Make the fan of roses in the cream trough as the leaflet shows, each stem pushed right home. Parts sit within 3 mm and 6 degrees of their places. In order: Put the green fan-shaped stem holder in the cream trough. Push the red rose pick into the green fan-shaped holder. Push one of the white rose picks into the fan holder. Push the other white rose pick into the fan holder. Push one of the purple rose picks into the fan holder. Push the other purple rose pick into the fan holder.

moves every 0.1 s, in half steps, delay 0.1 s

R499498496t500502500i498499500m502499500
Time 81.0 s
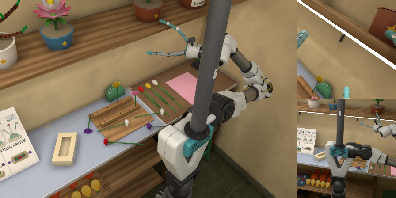C545 R520667512409507540540503592175t500404700i584548699m417548700e653718495

Rt500505499i493496501m504498499
Rt500505499i477487506m504497499
Rt500508500i475486506m506496500
Ri475486504m505497500
Ri474486503
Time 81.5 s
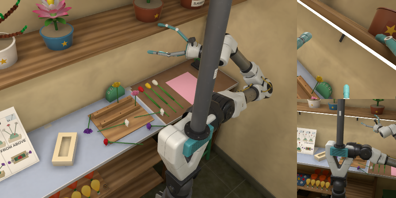C545 R520667512409507540540503592153t500414699i567537704m425543699e653718495

R497500495i473488502
Ri472490502
Ri472491502
Ri473491502
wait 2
B499501500
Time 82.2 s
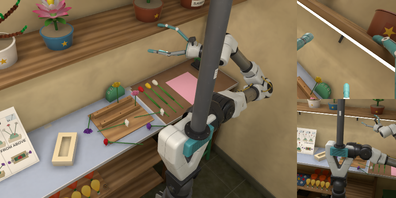C545 R520666512409506540540502592149t500415699i563535705m426542699e653718495

B496510500
B490524500
B484537501
B480546501
B479549500
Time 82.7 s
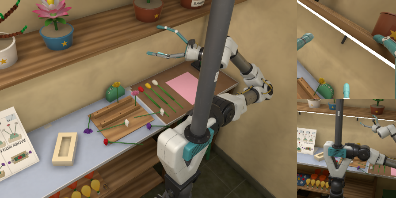C545 R517667505408506540540503592150t500415699i564535705m426543699e648716487

B481544500
B486532501
B492517501
hold
hold
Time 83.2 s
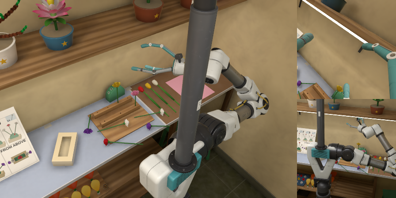C545 R503667480409508540540502592131t500415699i537526706m426543699e638720465

hold
hold
hold
hold
hold
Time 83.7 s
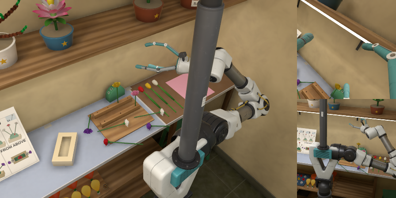C545 R507668484408507539540504592131t500415699i537526706m426543699e639718467

hold
hold
hold
hold
R498508497e491532501
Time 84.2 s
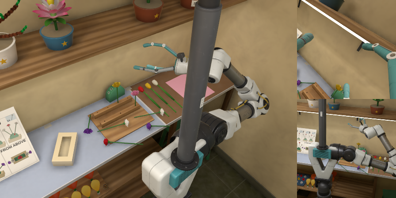C545 R505667483408507539540503592131t500415699i537526706m426543699e639718467

R497524499e506532491
R493546505499500498500e516536481
R488566508498500497500e518542480
R485572510497500495500e508554490
R485566510495500496500e499556498
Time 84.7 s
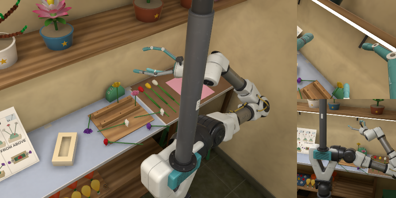C545 R505676484408509539540504592131t500415699i537526706m426543699e640724465

R488542508e497546502
Re499528498
hold
hold
hold
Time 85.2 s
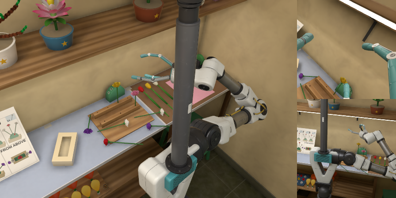C545 R503683486409511539540505592131t500415699i537526706m426543699e640728466

hold
hold
Ri487490497
Ri477483496
Ri477483495
R499498496i481487495
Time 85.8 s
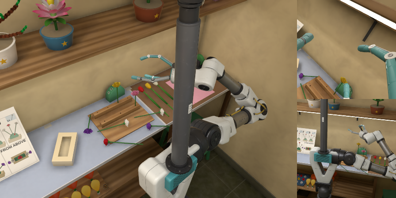C545 R503684486409511539540505592120t500415699i524516704m426543699e640728466

hold
hold
hold
hold
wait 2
R513504525483502507500
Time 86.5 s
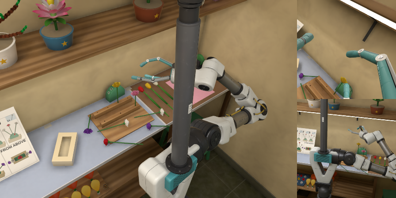C545 R503684486409511539540505592105t500415699i505503699m426543699e640728466

R529510556464506515500
R544522584446508523500
R552532600434510528500
R551546606427510531500e505576443
R550558607425508532500e503568444
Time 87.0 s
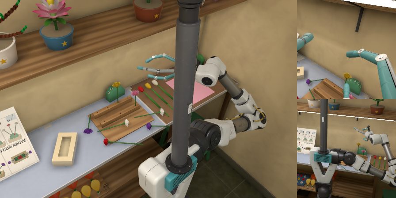C545 R510688500409511540541538583105t500415699i505503699m426543699e640738461

R542568602423506534500
R534578598423502534500
R522586592423500534500
R513594586422498532500
R501600582423496529500
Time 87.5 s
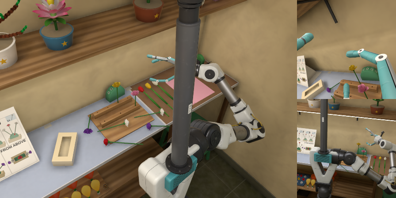C545 R518706523407510534525587542105t500415699i505503699m426543699e639751451

R488604577421494526500
R475608576420492521500
R465608576419492517500
R461602578420492507500
R461594581420492497500e482432583
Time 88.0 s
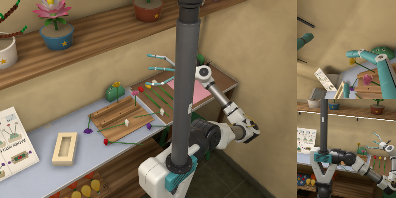C545 R513729539403513522510599486105t500415699i505503699m426543699e634753458

R465578580420496487500e486396595
R472564575424500478500e482374597
R481544560436504474500
R487526541448506475500
R491518528457508476500e474428550
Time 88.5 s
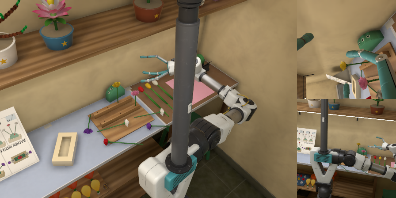C545 R506743553406533508521577440105t500415699i505503699m426543699e630730476

R492514523461510476500e465466541
R492514520457514469500e450494544
R491512516451520461500e437514546
R497516509446530454500e439508545
R501520504446538450500
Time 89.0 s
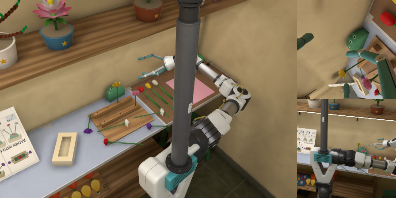C545 R506749557417555504527547416105t500415699i505503699m426543699e621726485

R503530498446544450500
R498538490447546452500
R477548477447546452500
R453550464448546453500
R424542453453544453500
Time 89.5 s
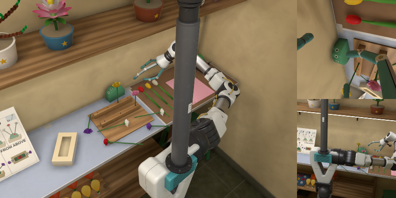C545 R505759554441581499507504400105t500415699i505503699m426543699e608725494

R406528446463540453500
R402514446473534453500e367488546
R409504453482532457500
R424502465492526464500
R441506475498520472500
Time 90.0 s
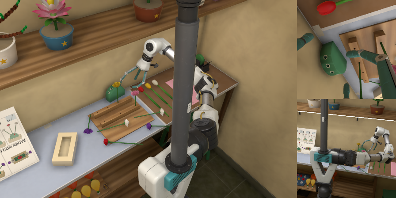C545 R488765544468594493480486403105t500415699i505503699m426543699e582724502

R463506485
R482504491500506493500
hold
hold
hold
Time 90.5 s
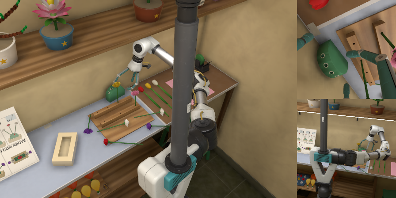C545 R484766543475597494473487404105t500415699i505503699m426543699e575723504

hold
hold
R499496496
R498494494
hold
hold
R499496496
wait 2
R479494495503500493500
R458494495504500488500
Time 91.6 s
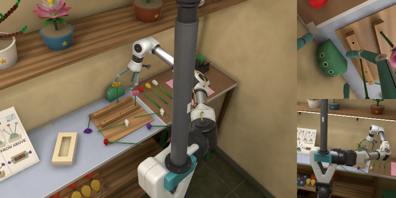C545 R483766542474597494473487404105t500415699i505503699m426543699e575723504

R433502495504500485500
R427516497505500482500
R442536497
R462552497
R482556498
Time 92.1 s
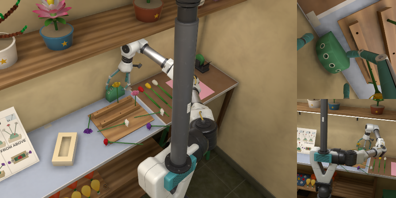C545 R472770542485599496473492404105t500415699i505503699m426543699e559721504

R493554500
R497546499
R499538498
R499522498
hold
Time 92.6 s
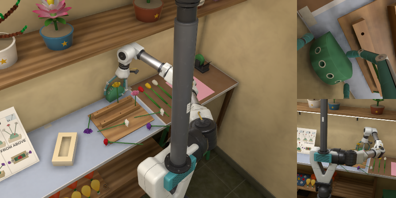C545 R470780543485599497472492404105t500415699i505503699m426543699e559725503

hold
hold
hold
Rt500509501i490494495m508495501
hold
Rt500508500i491495495m507496500
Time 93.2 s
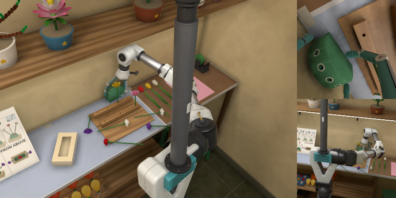C545 R470781543485599497472492404094t500420700i499499696m431540700e559726503

Rt500507500i495497496m505497500
Rt500507500i496498496
Rt500507499i497498496m503499500
Rt500507499i497498496m505497500
Rt500507499i496498495m507495500
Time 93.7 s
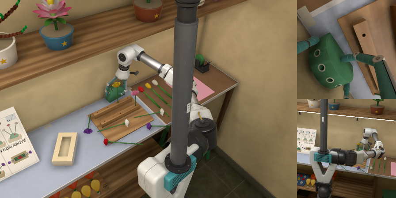C545 R470781543485599497472492404091t500429699i492496690m435538699e559726503

Rt500508500i495497495m508493500
Rt500509501i494495494m509492501
Rt500510502i492494493m511490501
Rt500508503i491493492m513488502
hold
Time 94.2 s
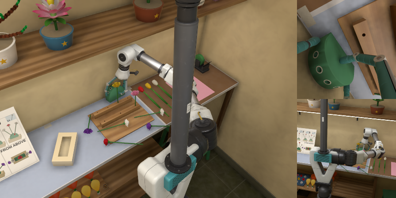C545 R470781543484599497472493404092t500430699i490494686m436537699e559726503

hold
R502488496
R505476494
R507464493
R505458494
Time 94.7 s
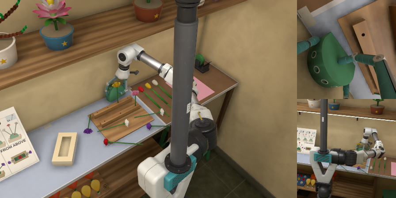C545 R471779543485599497472493404093t500429700i488492683m436536699e560725504

R507458495
R508462497
R508466497
R508474497
R505482497
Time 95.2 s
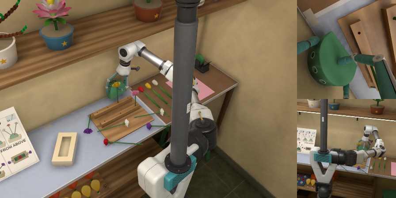C545 R472772542485599497472492404094t500429700i487491682m437536699e560722504

hold
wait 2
R501496497
hold
R510484498503502505500
R526464499506506515500
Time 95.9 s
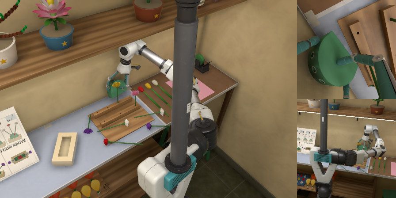C545 R473771542485599497472492404094t500429700i486491682m437536699e561721504

R538438498512510528500
R542414498516512537500
R525400495520510540500
R500392490521508537500
R475394481520502532500
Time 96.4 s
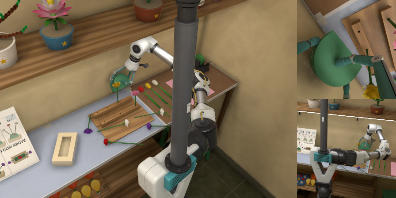C545 R478756543464593508467496406096t500429700i484489680m438536699e580721503

R456402468519492528500
R447416449517482525500
R444434429516472520500
R442454416513466515500
R442476406511464512500
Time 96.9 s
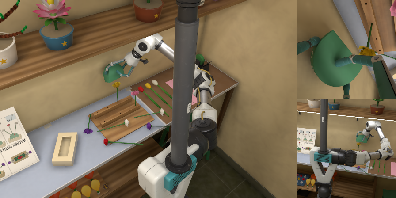C545 R467738535446583515477503403096t500429700i483489680m438536700e581720503

R442492402507466507500
R444506398505470504500
R444514398506474501500
R444522398504474499500
R444526398504476499500
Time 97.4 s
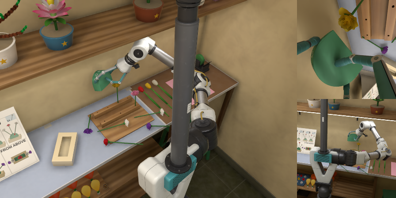C545 R456737517441580507497507400096t500430701i483489679m438536700e576722504

R445528399503478498500
R447530398503480498500
R447530398505480497500
R448532400505480497500
R445532399504480495500
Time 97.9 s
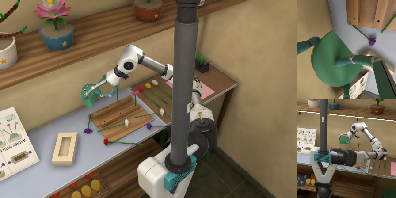C545 R443745493442581500514510402096t500430701i483489679m438536700e562726503

R446532401504480495500
R447532398502480496500
R448532400503480498500
R449532399503480498500
R448532400505482497500
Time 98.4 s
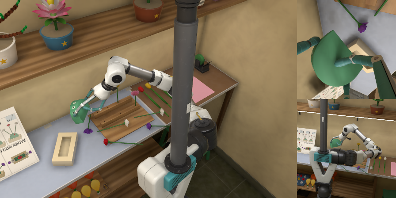C545 R432752473445583494529512405096t500430701i483489679m438536700e547729501

R449532399505482497500
R452534402503482498500
R456540409503484498500
R461544422502486499500
R469548438502488499500
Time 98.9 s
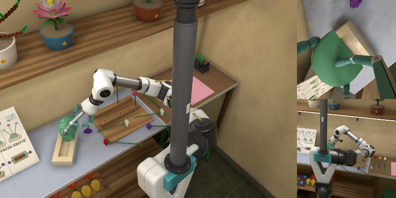C545 R422760453448585489541514410096t500430701i483488679m438536700e532733496

R479548456501490502500
R488546472501492502500
R494536485
hold
hold
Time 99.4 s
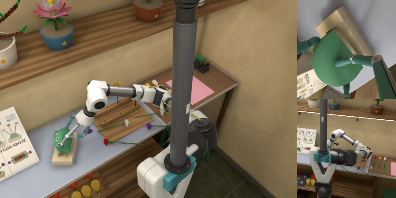C545 R418770446449585487546514412096t500430701i483488679m438536700e530738493

hold
hold
R501500497500502507500
R501502497500504514500
R501506497500504522500
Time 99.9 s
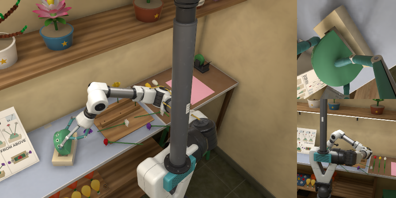C545 R418771445446583487545516412096t500430701i483488679m438536700e532739494

R501508497499506527500
R499510496499506530500
R501510497499506530500
R502510496498504528500
R502508496499504527500
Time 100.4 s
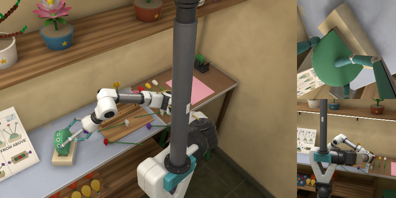C545 R417772445430571489538523410096t500430701i483488679m438536700e542747494

R502508496500502524500
R502508496500502522500e545524498
R503508498500502517500
R502506496499500513500
R502502496498500508500
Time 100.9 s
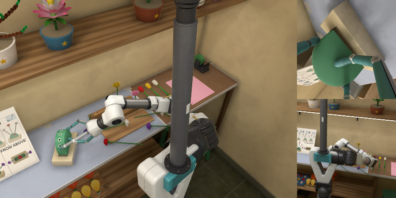C545 R417774445420560490532528410096t500430701i483488679m438536700e551752493

hold
R501498497
hold
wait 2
R498500497
R498502497
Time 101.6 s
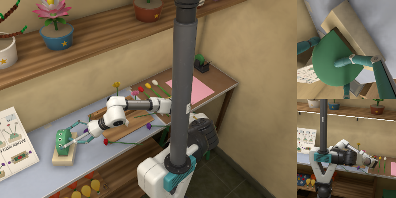C545 R417774446419558490532528409096t500430701i483488679m439536700e552753493

R497506495
R498506497
R498506497
R498506497
R498504497
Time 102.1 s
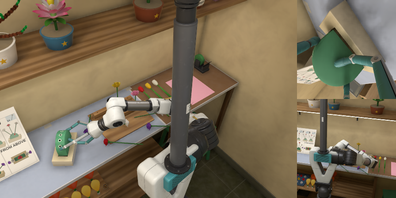C545 R416776445419558490532528410096t500430701i483488679m439536700e552754492

R498504497
R499506498
R501508497499502503500
R502510499
R503510498499500503500
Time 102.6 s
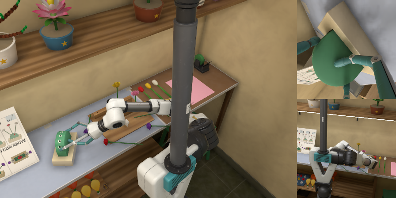C545 R416777445419557490531528409096t500430701i483488679m439536700e553755491

R503512498501500504500
R502512496
R502512496
R501512497499500503500
R502514499499500503500
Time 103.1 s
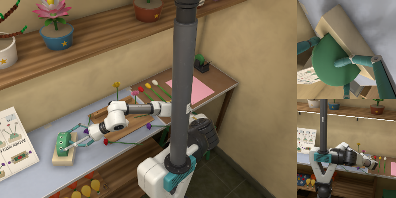C545 R416780445418556490531529409096t500430701i483488679m439536700e554757491

R502510499
hold
R501500497501500502500
hold
hold
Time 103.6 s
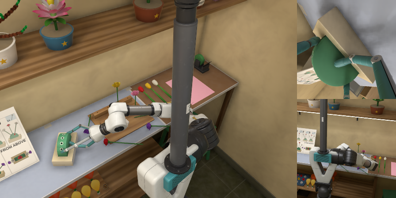C545 R417782445417555490530529409096t500430701i483488679m439536700e556758490

hold
R501498497t500493500i508507507m492504500
Ri510510508m491505499
Rt500492500i510511508m490506498
Rt500493500i510509507m493505499
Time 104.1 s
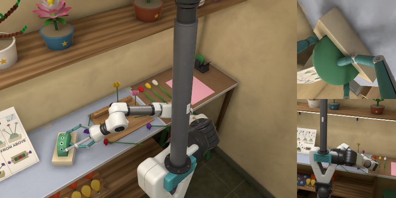C545 R417781445417554490530529409102t500422701i487495684m430541699e556758490

Ri509506506
Rt500498500i508502505m499501501
Ri507499505
Rt500501500i506496504m501499501
Ri506495504
Ri506495503
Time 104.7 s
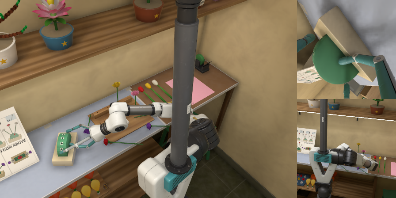C545 R417781445417554490530529409108t500418701i488493686m427543700e556758490

hold
Ri506501503
Ri506504503
Ri506508502
R503496498501500497500i506510502
R516480499i506511503
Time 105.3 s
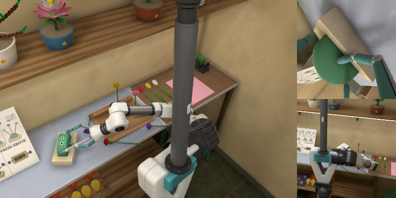C545 R417781446417555490530529409108t500419701i488492685m427543700e556758490

R529462497503502493500i506509504
R537446497505502489500i500501502e502460523
R537440497504504485500t500498500i496494499
R532442497504504485500t500497499i495492498
R528450498504504485500i497494498
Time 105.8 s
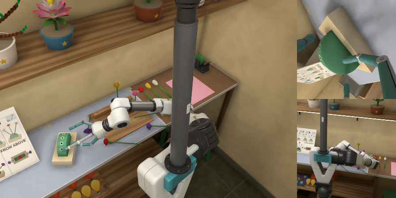C545 R423773446420560492531529409105t500417701i491497688m427543700e555751494

R522456497504502488500
R515468497503502491500t500499500i499499499
hold
R503492498
hold
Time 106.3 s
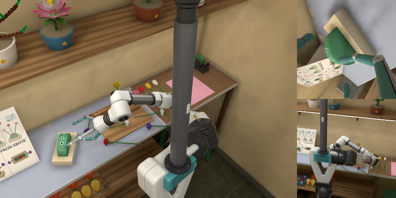C545 R427767446425565495531529409109t500415700i489493686m427543700e552747496

hold
R510496500512486496500t500502500i527515514m502499500
R522494504526470492500t500507500m507496500
R535490508537454487500t500511500i520512509m510494500
R543490509543444485500t500511500m510494500
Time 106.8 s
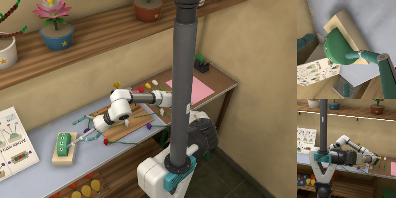C545 R429766446427568493541535416103t500420700i513507699m432540700e553743498

R547490509547436484500t500511500m510494500
R549490507549432486500t500511500m510494500
R548490510549432486500t500511500m510494500
R547490509549430486500t500511500m510494500
R547490511546430485500t500511500m510494500
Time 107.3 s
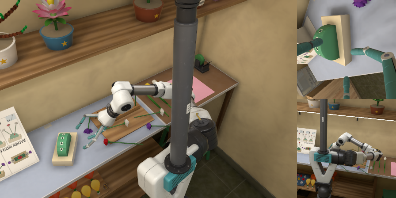C545 R440765449439579488575551458079t500439700i515509700m449530700e557732502

R547490509546430485500t500511500m510494500
R547492509544428486500t500511500m510494500e507456510
R547492509543428485500t500512500m510494500
R547494509543428485500t500512500m510494500
R545492508540428484500t500512500m511494500
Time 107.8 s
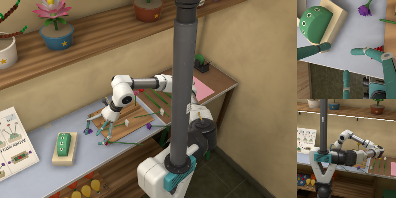C545 R450765451453587488587548511056t500457700i515509700m463521700e557724504

R545494508540426484500t500513500m511494500
R545496508537426484500t500513500m511494500
R545498508537424484500t500513500m511494500
R545500508537424484500t500504499i495497499m505497499
R545502508536426482500t500512496i485491494m515491495
